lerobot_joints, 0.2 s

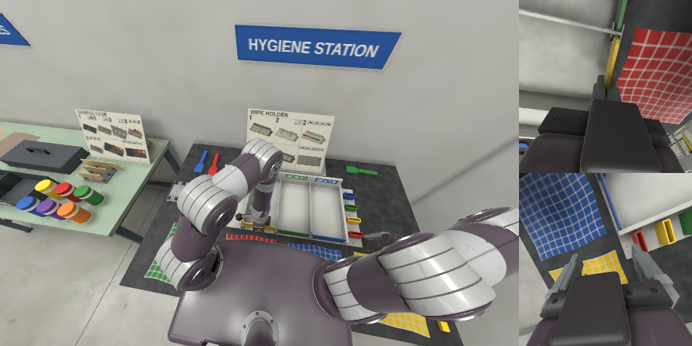R joints 64 15 65 78 22 44 -161, 229 -397 134, 9 42 -90, 98 -21 0, 92. L joints -32 40 41 107 -1 -8 -57, 281 51 46, -1 0 -100, -100 0 1, 7. Torso joints 833. Base. Camera 13 9 873, 57 9 -81, 16 -99 0
{"right_j1.pos": 63.6, "right_j2.pos": 15.1, "right_j3.pos": 65.3, "right_j4.pos": 78.2, "right_j5.pos": 22.4, "right_j6.pos": 44.0, "right_j7.pos": -160.9, "right_grip.pos": 97, "left_j1.pos": -31.8, "left_j2.pos": 39.7, "left_j3.pos": 41.4, "left_j4.pos": 106.9, "left_j5.pos": -0.8, "left_j6.pos": -7.7, "left_j7.pos": -57.3, "left_grip.pos": 8, "t1.pos": 833.4, "forward.pos": 0.0, "left.pos": 0.0, "turn_left.pos": 0.0}

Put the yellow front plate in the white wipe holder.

{"right_j1.pos": 63.6, "right_j2.pos": 15.1, "right_j3.pos": 65.3, "right_j4.pos": 78.2, "right_j5.pos": 22.4, "right_j6.pos": 44.0, "right_j7.pos": -160.9, "right_grip.pos": 97, "left_j1.pos": -31.8, "left_j2.pos": 40.4, "left_j3.pos": 41.7, "left_j4.pos": 106.4, "left_j5.pos": -0.7, "left_j6.pos": -8.2, "left_j7.pos": -57.6, "left_grip.pos": 0, "t1.pos": 833.4, "forward.pos": 0.0, "left.pos": 0.1, "turn_left.pos": 0.0}
